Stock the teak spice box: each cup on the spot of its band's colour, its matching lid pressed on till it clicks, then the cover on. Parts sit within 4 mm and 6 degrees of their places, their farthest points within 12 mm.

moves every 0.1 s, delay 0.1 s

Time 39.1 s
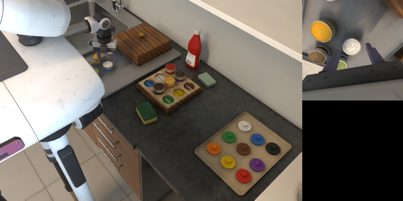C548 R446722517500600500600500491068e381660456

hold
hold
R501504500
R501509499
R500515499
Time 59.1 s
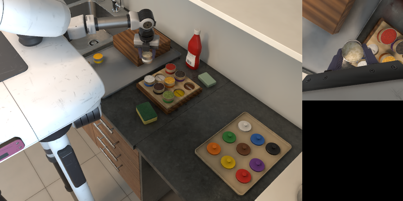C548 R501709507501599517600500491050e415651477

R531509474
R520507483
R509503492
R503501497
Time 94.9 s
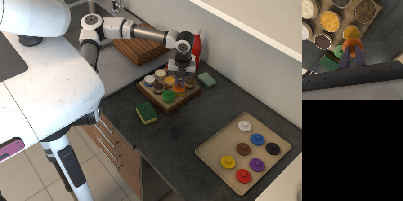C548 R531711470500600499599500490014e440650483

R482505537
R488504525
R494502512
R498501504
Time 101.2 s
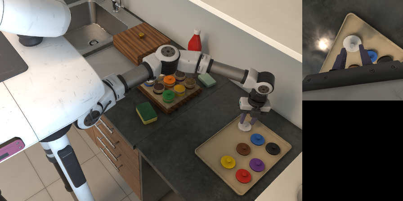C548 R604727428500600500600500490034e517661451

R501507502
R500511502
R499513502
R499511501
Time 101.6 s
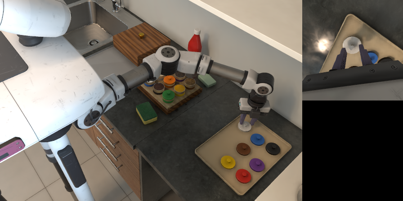C548 R604730429500600500599500490034e517663451

R500507500500500500466
R500503500
R500502500
hold
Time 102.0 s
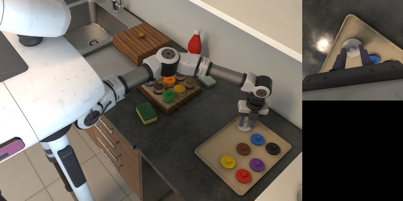C548 R604732429500600500599500490034e517664451

hold
hold
hold
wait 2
R499495501
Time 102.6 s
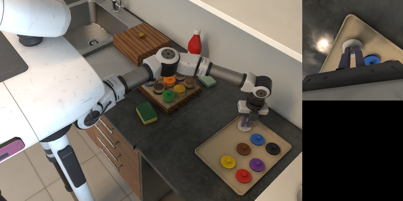C548 R604733429500600500599500490013e517664451

R497489503
R489481508
R480478515
R470478524
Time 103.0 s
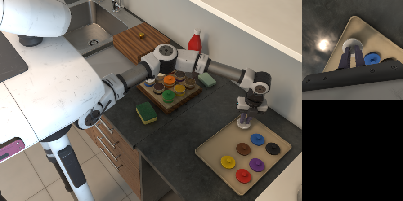C548 R600726432500600500599500490013e513660455

R462480531
R457483535
R455485535
R454487535
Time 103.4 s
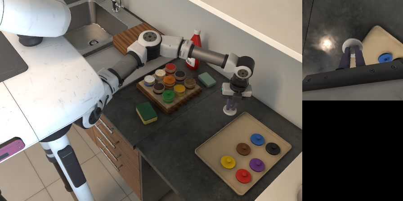C548 R583719445501600500599499490013e496655469

R454487536
R454488536
R454488536
R454489536
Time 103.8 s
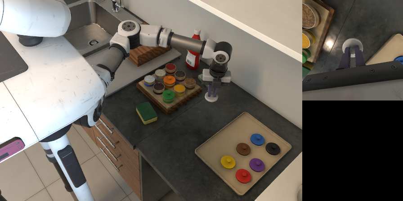C548 R564714459501600500599499490013e476651478

R454489536
R455490536
R455491536
R454493536
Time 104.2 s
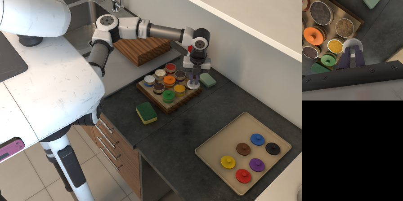C548 R545710474501600500600499490013e455649482

R453495536
R453499536
R454503536
R458507533
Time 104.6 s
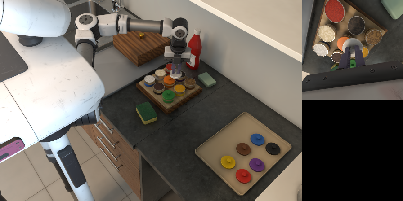C548 R525709488500600500599500490013e436649482

R463510529
R473510521
R483509514
R493505506
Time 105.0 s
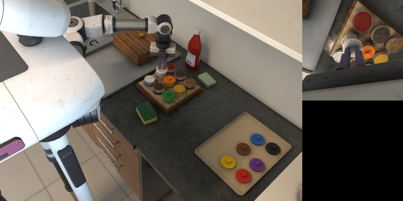C548 R514712497500600500599500490013e425652481

R498502502
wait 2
R500504500
R501508501
R501510500
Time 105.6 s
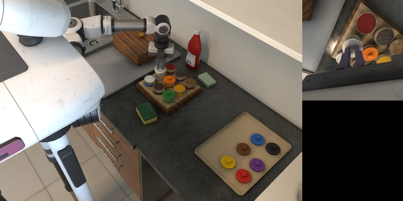C548 R513714498500600500599500490013e425652481

R501510500
R500509500
R500508500
R500507500
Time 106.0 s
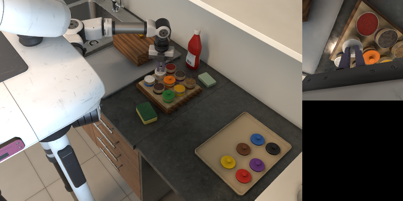C548 R513718498500600500599500490013e425654481

R500510500
R500511500
R500514501
R500516501
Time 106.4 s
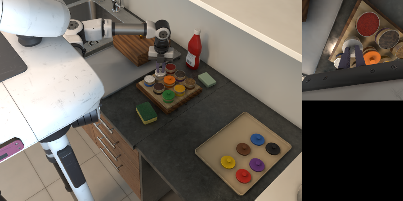C548 R513719497501600500599499490014e425655481

R500518501e499510501
Re499511501
R500517501
R500512501
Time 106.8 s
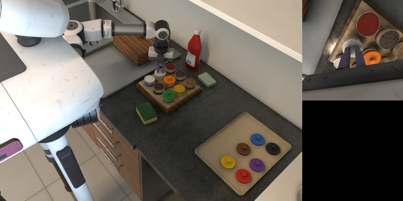C548 R513719497501600500599499490014e425656481

R500506501
R500501501
R500497500
R500496500
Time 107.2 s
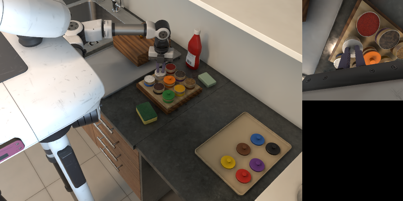C548 R513719498500600500599500490014e425655481

R500496500
hold
hold
R500502500
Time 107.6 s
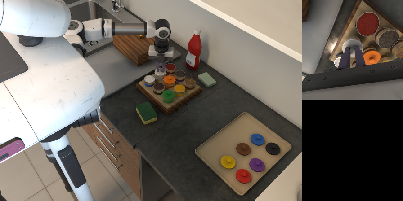C548 R513718498500600500599500490014e425655481

R500504500500500500520
hold
hold
hold
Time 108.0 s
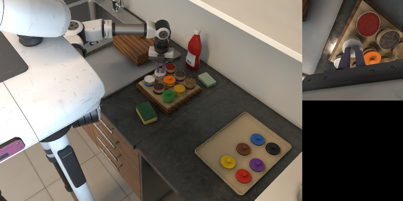C548 R513719498500600500599500490020e425655481

R500501500
hold
R500500500
R500494500
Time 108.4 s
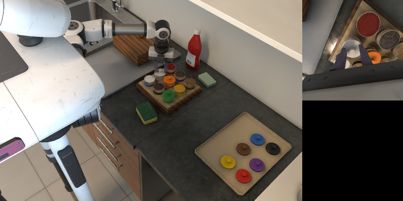C548 R513719498500600500599500490034e425655481

R500487500
R502478498
R505472494
R512474485
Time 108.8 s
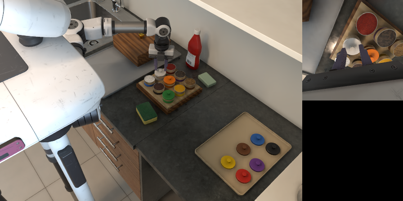C548 R514713497500600500600500490034e426651481

R520481475
R528492465
R534500459
R537505456
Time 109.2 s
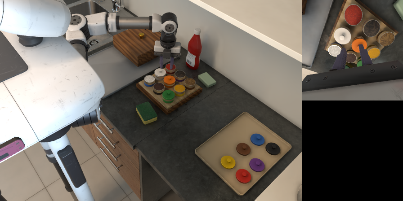C548 R523706486500600500600500490034e435648482

R537506455
R537507455
R537507455
R537507455
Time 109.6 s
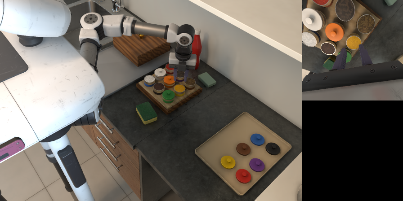C548 R538709468500600500600500490034e452648482

R537508455
R537509455
R537509456
R536509456
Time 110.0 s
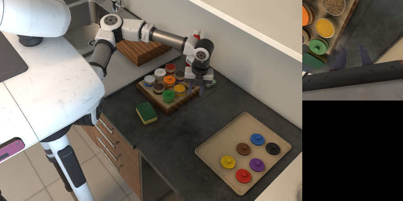C548 R554712450500600500600500490034e472649479

R536510456
R536511455
R537511455
R537511456
